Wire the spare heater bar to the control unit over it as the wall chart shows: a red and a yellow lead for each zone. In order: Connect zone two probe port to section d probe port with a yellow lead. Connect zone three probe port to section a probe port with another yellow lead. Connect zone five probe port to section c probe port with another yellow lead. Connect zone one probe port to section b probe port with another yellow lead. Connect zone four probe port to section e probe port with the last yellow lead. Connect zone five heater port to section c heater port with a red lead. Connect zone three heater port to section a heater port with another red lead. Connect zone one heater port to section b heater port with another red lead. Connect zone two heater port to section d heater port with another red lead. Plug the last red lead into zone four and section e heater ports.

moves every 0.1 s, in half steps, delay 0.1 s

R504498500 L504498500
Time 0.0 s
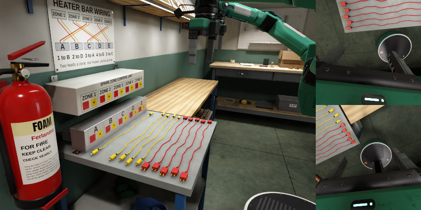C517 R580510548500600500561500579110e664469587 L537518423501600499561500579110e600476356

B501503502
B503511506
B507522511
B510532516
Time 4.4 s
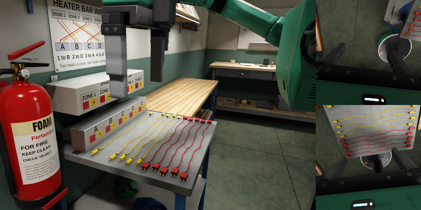C517 R503510457500600500537500593110e570453523 L496519326501600500537500593110e573462274

hold
hold
hold
R501510516502510504490 L502524502502490504491
R499528532503520508481 L499554506505482509481
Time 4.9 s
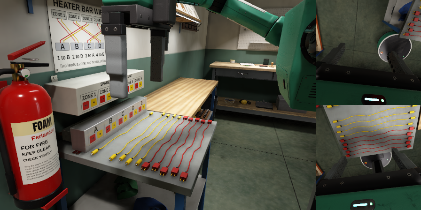C517 R503510457500600500537500593110e570452523 L496518326501600500537500593110e573461273

R498542546503524510500 L497576512505480511500
R497548556503524510490 L494590518505480511491
R496552562505524511500 L489596527505480511500
R496554562505524511491 L485592537505480511491
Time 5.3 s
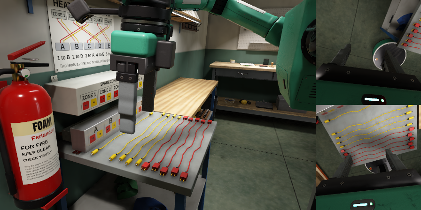C517 R502519466494600503552500586081e572454530 L495535328494600503523498597082e573466272

R496554560507524511500 L482588546503480510500
R497552558507524509490e508510519 L477582554503480512490
R497550554505522509500e507510515 L477572558503480510500
R499548550505520509491 L476560560503482510491e457696514
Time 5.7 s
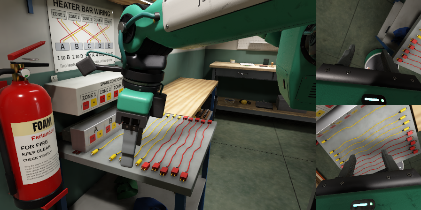C517 R500531480488599510567501575062e575457536 L490555338485599504508497600063e563482271

R499548554507522509500 L474556566503480510500e456698538
R497550558507524509490 L469552575501480512491
R496554560507524507500 L466548583501480512500
R496556560509524507491 L464544589501480512490
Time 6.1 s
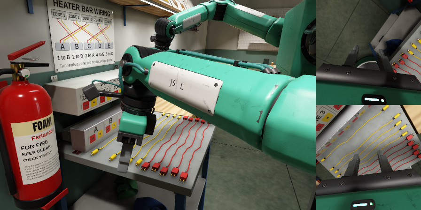C517 R499543491484597517578502562043e577460539 L483568352477597503493495600045e554522278

R497556558509524507500 L462538589499480512500
R499554556509524507496 L462532589499480512497
R499554556509524507500 L462528589499478512500
R497554558509524507500 L462524589499478512500
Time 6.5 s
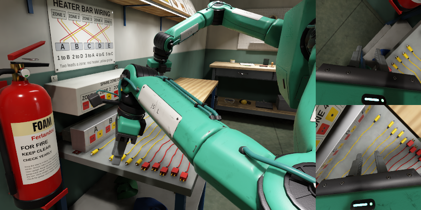C517 R498556504483595526588503547030e576465541 L474577372469595499478494597032e542544297

R497556558510524505500e487544505 L461522591499480512500
R497556556510524505500e489556509 L461520591499480512500
R497558554512524505500e488552503 L459518591499480512500
R497558552512524505500e486552499 L459516591499480514500
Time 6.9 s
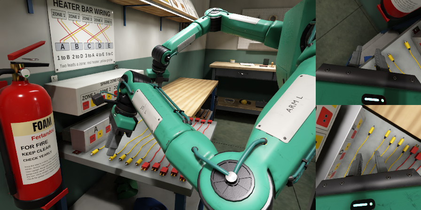C517 R496569516485592536595504530030e574474543 L465583392462592492463493593032e533555319

R495558550512524503500e488566501 L460516589497478512500
R495558550510524503500e484570497 L458518588497478512500
R494560548510520503500e483556488 L458524586497482510500
R492560541508516503500 L458528580497486508500
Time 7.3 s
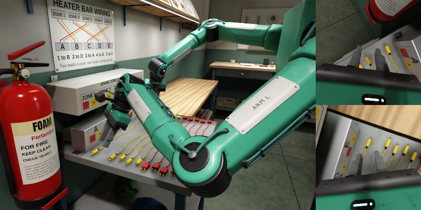C517 R495582528491589545599504512030e571487543 L455587412456588483449491585032e525559343

R493552528506510503500 L466532559499492506500
R493538515 L477534536
R495518506 L487522513
R500504500 L496508502500500500500
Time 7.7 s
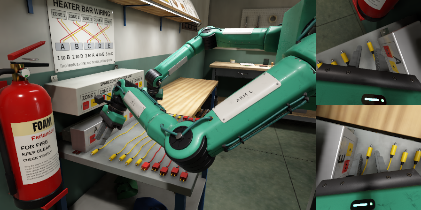C517 R492594535494586550600505504030e568496540 L448594426454586479443490582032e523559359

hold
hold
L502498498
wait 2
R504496498 L504496496
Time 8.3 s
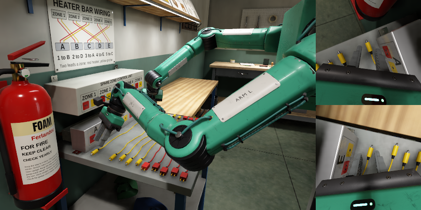C517 R492595535493586550600505504030e568496540 L447596427454586479443490582032e523559360

hold
R502496498
hold
hold
L502496500506488505497
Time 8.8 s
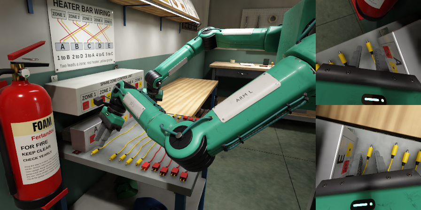C517 R492595535493586550600505504030e568496540 L447595426454586479443490582032e523559360

L502496500509476509495
L504496502509472509500
L504496502509472509500
L504496500509472511500e503506514
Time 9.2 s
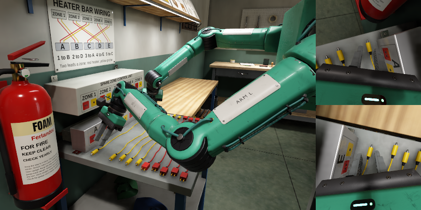C517 R492594535493586550600505504030e568496540 L447595427453585477433483572027e524561362

L504496500509474511495
L504496502509474511500
L504496502509472511500
L504496500507472513500
